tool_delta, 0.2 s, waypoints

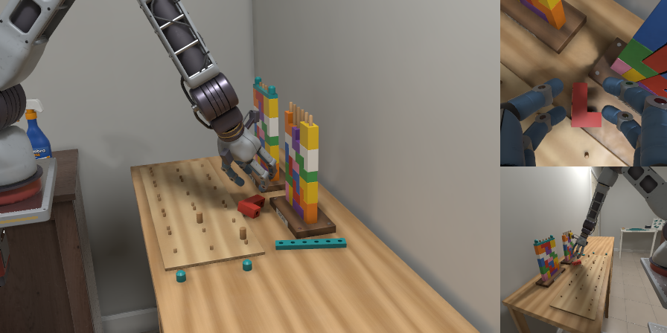R -6 463 1169, 30 86 41, 81 0 -58, 43, tips 19 -29 146, 18 29 146, -18 29 146, -18 -29 146. Camera 1386, -1 35 94, 100 4 0

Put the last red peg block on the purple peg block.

R502500501506496506499t500500500i500499500m500500500r500500500
